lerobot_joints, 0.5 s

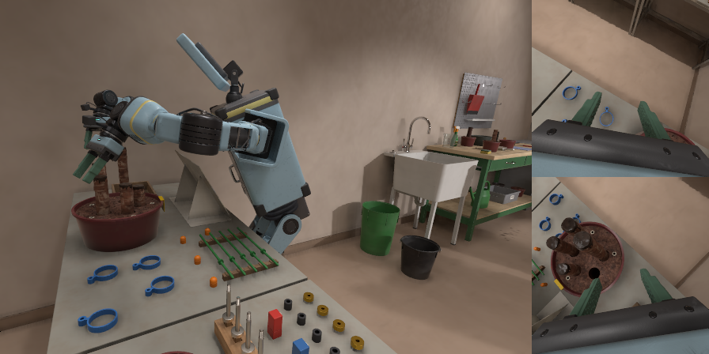R joints 106 12 -53 61 79 -93 -29, 645 -50 1090, 13 43 -89, 96 -30 0, 68. L joints 125 58 -95 112 -122 92 -93, 564 369 1076, 52 37 -77, 57 -82 -1, 64. Torso joints 439. Base. Camera 271 1249 1301, -24 -94 -25, -97 24 4
{"right_j1.pos": 105.7, "right_j2.pos": 12.4, "right_j3.pos": -52.9, "right_j4.pos": 60.6, "right_j5.pos": 78.6, "right_j6.pos": -93.0, "right_j7.pos": -29.3, "right_grip.pos": 62, "left_j1.pos": 125.4, "left_j2.pos": 58.5, "left_j3.pos": -94.7, "left_j4.pos": 112.1, "left_j5.pos": -121.8, "left_j6.pos": 91.7, "left_j7.pos": -93.2, "left_grip.pos": 59, "t1.pos": 439.2, "forward.pos": 0.0, "left.pos": 0.0, "turn_left.pos": 0.0}

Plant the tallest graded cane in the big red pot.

{"right_j1.pos": 103.0, "right_j2.pos": 27.4, "right_j3.pos": -51.6, "right_j4.pos": 74.1, "right_j5.pos": 75.7, "right_j6.pos": -95.6, "right_j7.pos": -11.1, "right_grip.pos": 62, "left_j1.pos": 125.1, "left_j2.pos": 58.4, "left_j3.pos": -94.9, "left_j4.pos": 112.0, "left_j5.pos": -121.9, "left_j6.pos": 91.6, "left_j7.pos": -93.1, "left_grip.pos": 59, "t1.pos": 440.5, "forward.pos": 0.0, "left.pos": 0.1, "turn_left.pos": 0.0}
